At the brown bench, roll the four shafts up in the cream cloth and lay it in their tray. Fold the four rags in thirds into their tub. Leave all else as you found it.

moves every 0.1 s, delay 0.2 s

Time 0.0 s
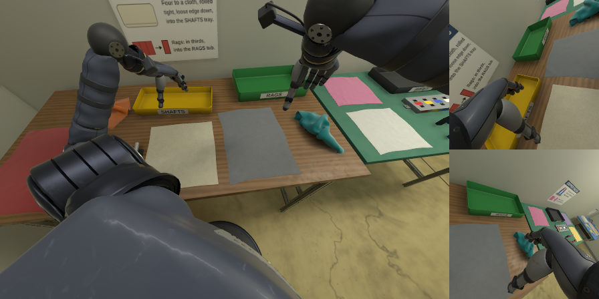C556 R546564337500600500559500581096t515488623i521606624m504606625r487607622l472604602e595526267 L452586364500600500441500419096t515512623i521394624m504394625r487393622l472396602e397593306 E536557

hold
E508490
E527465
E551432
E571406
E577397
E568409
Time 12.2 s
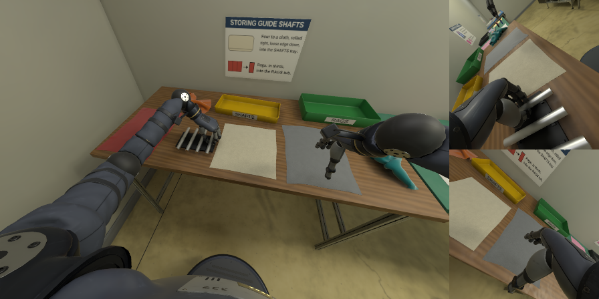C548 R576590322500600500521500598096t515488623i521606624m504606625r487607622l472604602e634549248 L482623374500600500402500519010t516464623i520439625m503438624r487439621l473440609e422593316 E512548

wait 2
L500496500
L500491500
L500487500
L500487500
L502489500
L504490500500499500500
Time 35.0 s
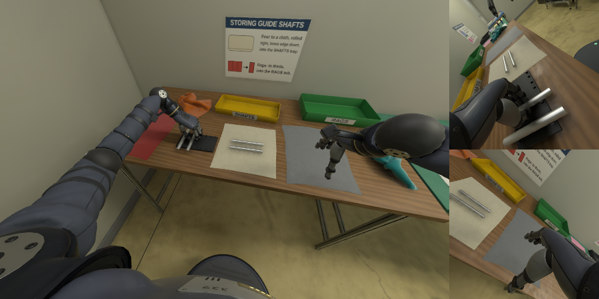C548 R576591322500600500521500598096t515488623i521606624m504606625r487607622l472604602e634549248 L460623378500600500402500519010t516463622i520438624m504437624r488437622l473437610e411587314 E512548

hold
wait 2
L500495500m501508497r500502500
L500490500
L500487500
L500488500t502475489i499517494m501509497r500503499l500502500
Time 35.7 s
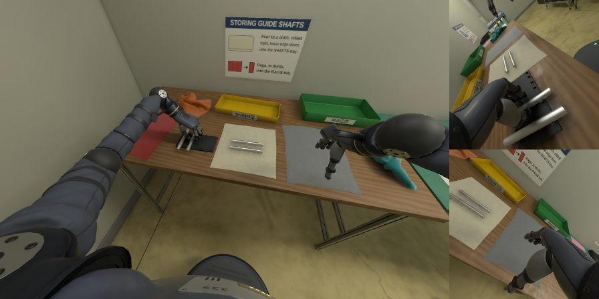C548 R576591322500600500521500598096t515488623i521606624m504606625r487607622l472604602e634549248 L460622378500600500402500519010t516463622i521438625m504438625r487439621l473439609e411587314 E512548

L500487500
L501488500500499500500
L510492496500493501500
L520497492500486501500
L524500490500483500500
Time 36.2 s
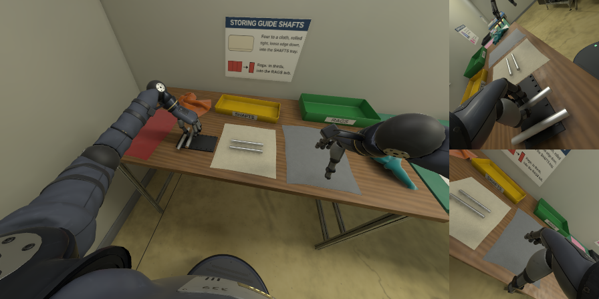C548 R576591322500600500521500598096t515488623i521606624m504606625r487607622l472604602e634549248 L461616378500600500402500517010t517463623i521438625m505438625r487440621l473441609e410585314 E512548

L524500490500482499500e492508491
L524499490500482499500
L524499490500482500500
L525500489500483500500
L525499489500483500500
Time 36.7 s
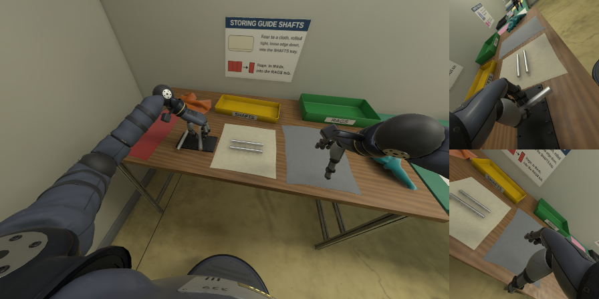C548 R576591322500600500521500598096t515488623i521606624m504606625r487607622l472604602e634549248 L473615373500600500401500486009t517463623i521438625m505438625r487440621l473441609e407590310 E512548

L525499489500482500500
L525499490500482499500t500475489m500510496
L525499490500483499500
L524500490500483500500
L525500490500482500500
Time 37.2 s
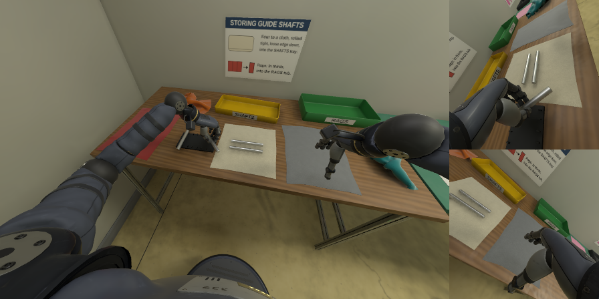C548 R576591322500600500521500598096t515488623i521606624m504606625r487607622l472604602e634549248 L485615368500600500409500458009t516463623i521438625m505438625r487440621l473441609e408593309 E512548

L525499490500482500500
L525499490500482500500
L524499490500482500500
L524499490500482500500
L525499490500483500500
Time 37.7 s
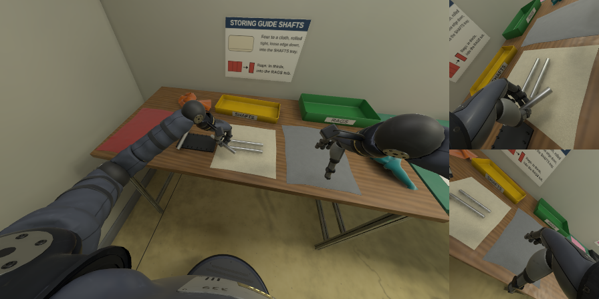C548 R576591322500600500521500598096t515488623i521606624m504606625r487607622l472604602e634549248 L499615363500600500428500431009t516463623i521438625m504439625r487440621l473441609e416597310 E512548

L525500490500483500500
L525499490500482500500
L524499490500482500500
L523500491501483501500
L518505493501487501500t500474488r501501500
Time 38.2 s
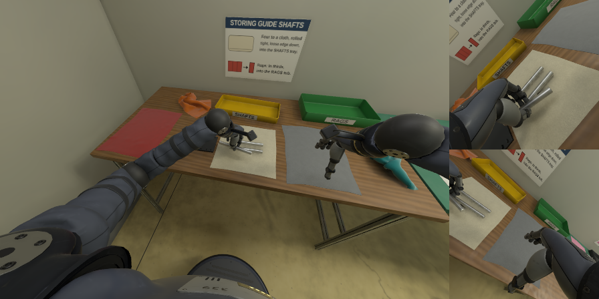C548 R576591322500600500521500598096t515488623i521606624m504606625r487607622l472604602e634549248 L513615357501600500457500410009t516463623i521438625m504439625r487440621l473441609e434601313 E512548

L512509496500491500500
L508512498500492500500
L507512498500493500500
L505511499500496500500
L502509500
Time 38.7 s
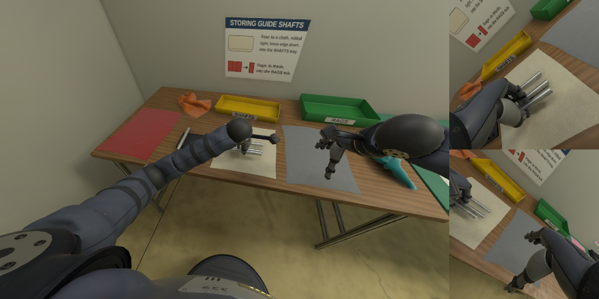C548 R576591322500600500521500598096t515488623i521606624m504606625r487607622l472604602e634549248 L521619354500600500477500403009t516463623i521438625m504438625r488439622l473441609e444604312 E512548

L500508501
L500508501
L500505502
L501502503
L501501504
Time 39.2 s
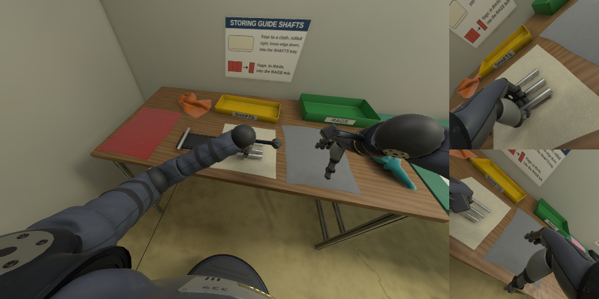C548 R576591322500600500521500598096t515488623i521606624m504606625r487607622l472604602e634549248 L522624355500600500479500402009t516463623i521438625m504438625r488439622l473441609e444605310 E512548

L501501503
L500501504
L500501505
L501501505
L502500505
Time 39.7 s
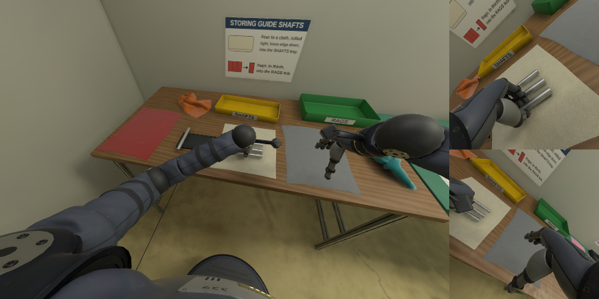C548 R576591322500600500521500598096t515488623i521606624m504606625r487607622l472604602e634549248 L522624357500600501479501402009t516463623i521438625m504439625r488439622l473441609e444605311 E512548

L501500505
L501500505e500496504
L501500504
L501500505m500510495
L501500505
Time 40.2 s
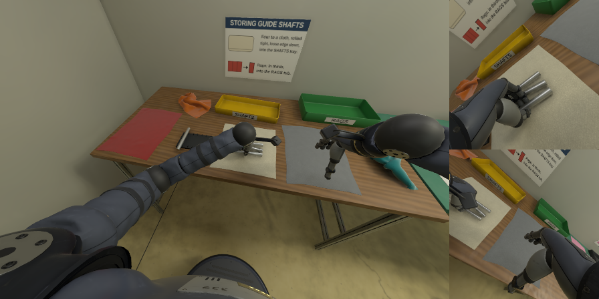C548 R576591322500600500521500598096t515488623i521606624m504606625r487607622l472604602e634549248 L523624359500600500479500402009t516463623i521438625m504438625r488439622l473441609e445603312 E512548

L501500505
L500501503
Lt501476489i499515494r500501500
L499502501t500479491i499514495m500509496
Lt500484494i499510497m500507497r500500501
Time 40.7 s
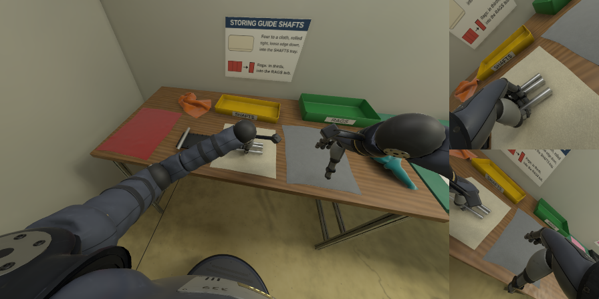C548 R576591322500600500521500598096t515488623i521606624m504606625r487607622l472604602e634549248 L523624361500600500479500402009t516463623i521438625m504439625r488439621l473441609e445603313 E512548

Lt500495498i500504499m500502499r500500499
L500501500t500501500i500499500m500499500r500499500l500499500
Lt500502500i501498500m500498500r500498500l500498500
Lt499500500i500499500m500499500r500499500l500499500
Lt500501500i500499500m500498500r500498500l500498500
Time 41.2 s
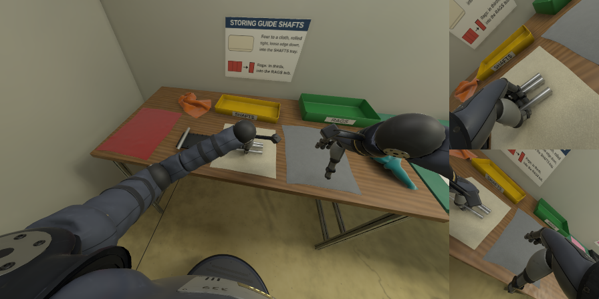C548 R576591322500600500521500598096t515488623i521606624m504606625r487607622l472604602e634549248 L523625362500600500479500402013t516465623i521437625m504438625r488439622l473441609e445603313 E512548

Lt500502500i500498500m501497500r500497500l500497500
Li500497500m501497500
Li500499500m501497500
Li500502500m500498500
hold
